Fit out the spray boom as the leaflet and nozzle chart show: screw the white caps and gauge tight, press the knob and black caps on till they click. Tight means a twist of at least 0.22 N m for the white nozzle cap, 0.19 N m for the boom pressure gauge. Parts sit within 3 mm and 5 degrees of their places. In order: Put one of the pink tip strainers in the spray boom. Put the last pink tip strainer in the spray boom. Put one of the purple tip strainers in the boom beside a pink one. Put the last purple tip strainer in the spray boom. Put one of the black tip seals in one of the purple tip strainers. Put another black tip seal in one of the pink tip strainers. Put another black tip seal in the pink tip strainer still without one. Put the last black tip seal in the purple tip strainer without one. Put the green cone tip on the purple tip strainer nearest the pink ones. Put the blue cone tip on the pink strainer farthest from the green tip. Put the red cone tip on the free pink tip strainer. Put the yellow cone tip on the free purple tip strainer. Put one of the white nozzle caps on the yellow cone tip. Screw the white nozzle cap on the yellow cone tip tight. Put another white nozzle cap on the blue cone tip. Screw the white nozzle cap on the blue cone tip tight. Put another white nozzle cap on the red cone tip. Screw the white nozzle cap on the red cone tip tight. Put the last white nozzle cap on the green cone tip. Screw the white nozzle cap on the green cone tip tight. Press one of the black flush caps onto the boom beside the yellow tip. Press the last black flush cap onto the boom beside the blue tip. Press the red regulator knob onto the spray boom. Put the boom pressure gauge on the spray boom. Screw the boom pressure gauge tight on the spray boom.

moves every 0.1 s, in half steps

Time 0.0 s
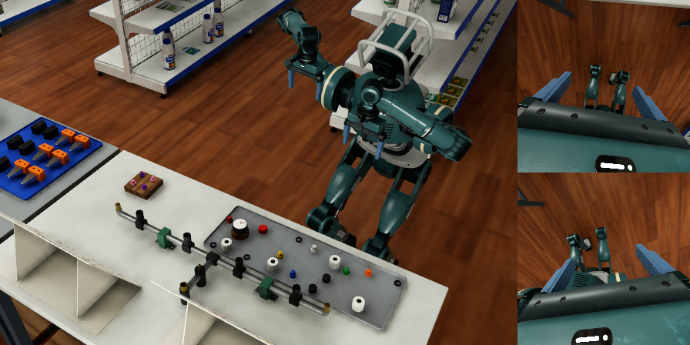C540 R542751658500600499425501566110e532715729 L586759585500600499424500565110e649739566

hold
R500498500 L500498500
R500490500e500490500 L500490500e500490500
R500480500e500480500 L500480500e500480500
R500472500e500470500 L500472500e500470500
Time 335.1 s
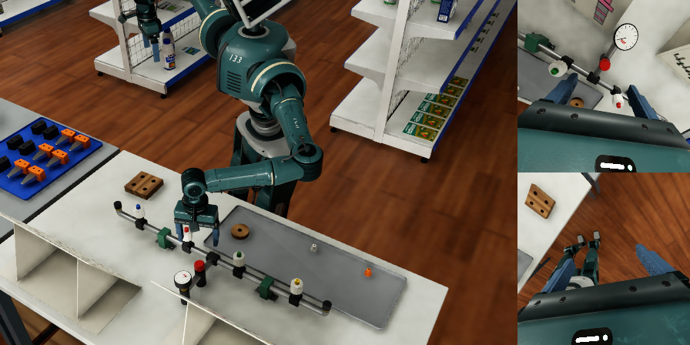C540 R403729686500600500457500590110e427681756 L462776502500600499401500517090e533719519

L551464584
L544470573
L534478559
L523486539
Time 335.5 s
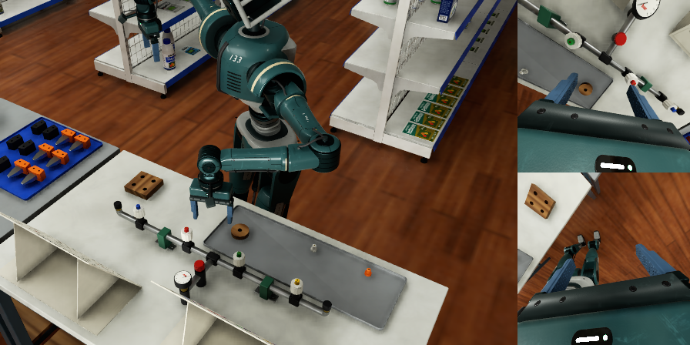C540 R403729686500600500457500590110e427681756 L471770517500600499401500517090e545714522

L514494521
L506498509
hold
hold
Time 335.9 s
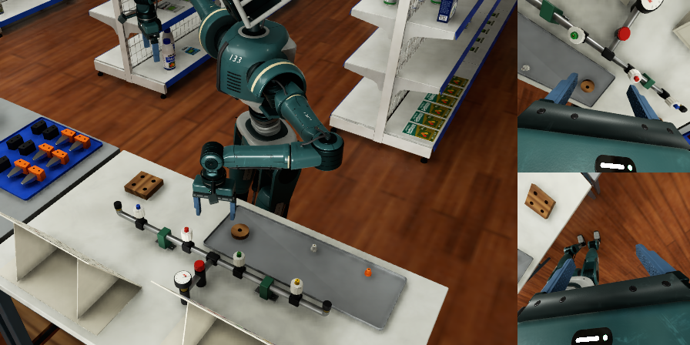C540 R403729686500600500457500590110e427681756 L472770518500600499401500517090e547713523

hold
hold
hold
hold
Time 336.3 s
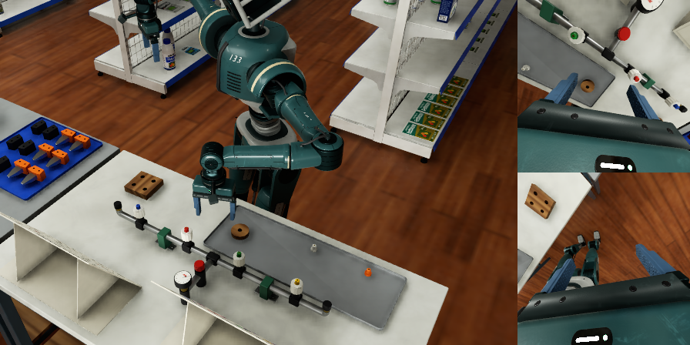C540 R403729686500600500457500590110e427681756 L472770518500600499401500517090e547713523

hold
hold
hold
hold
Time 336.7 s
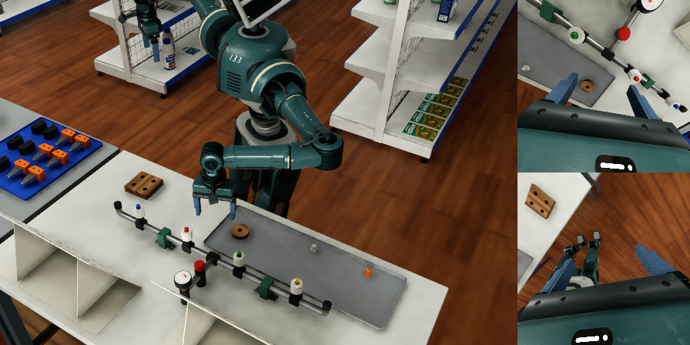C540 R403729686500600500457500590110e427681757 L472770518500600499401500517090e547713523

done
